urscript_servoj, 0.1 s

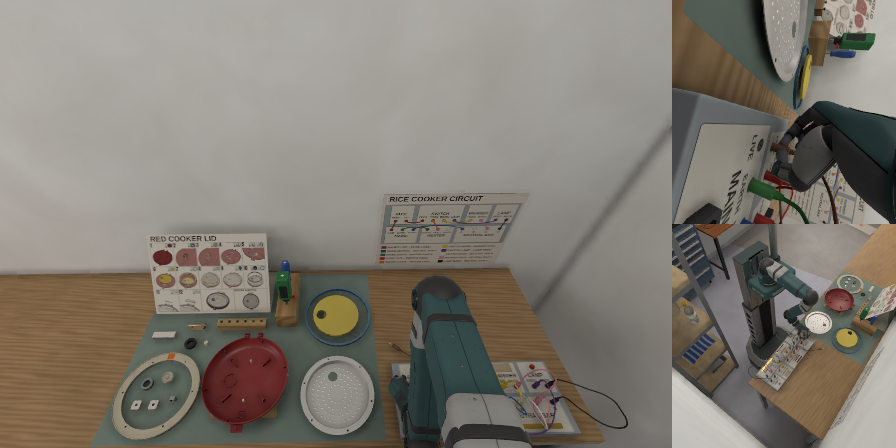R joints -3 90 124 -93 -63, 420 -2 40, 58 -50 -64, 66 75 0, 0, tips 16 34 107, 18 54 110, 7 45 63. Torso joints 856. Base. Camera 24 182 1015, 74 8 -66, 10 -99 0
servoj([-0.0581, 1.5746, 2.1565, -1.6236, -1.1040])
rq_move(254)
set_thumb([0.016, 0.034, 0.107])
set_index([0.018, 0.054, 0.110])
set_middle([0.007, 0.045, 0.063])
set_torso([0.856])
set_base([0.000, 0.000, 0.0000])

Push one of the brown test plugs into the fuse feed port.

servoj([-0.0582, 1.5777, 2.1545, -1.6224, -1.1037])
rq_move(246)
set_thumb([0.016, 0.031, 0.107])
set_index([0.018, 0.057, 0.110])
set_base([0.000, 0.000, -0.0001])
